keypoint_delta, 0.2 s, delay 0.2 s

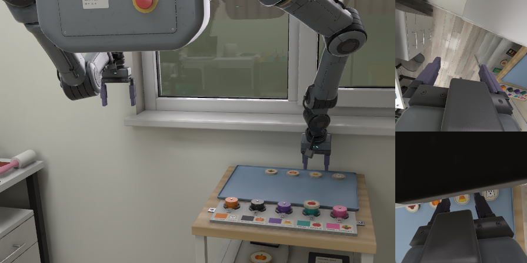R 384 540 1467, 12 91 40, 96 0 -29, 58. L -293 322 1592, 0 100 0, 99 0 -13, 94. Base. Camera 586, -1 27 96, 100 4 0

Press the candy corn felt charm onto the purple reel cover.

R501504504500501499500500499 L500500500500501499500501499 B500500500
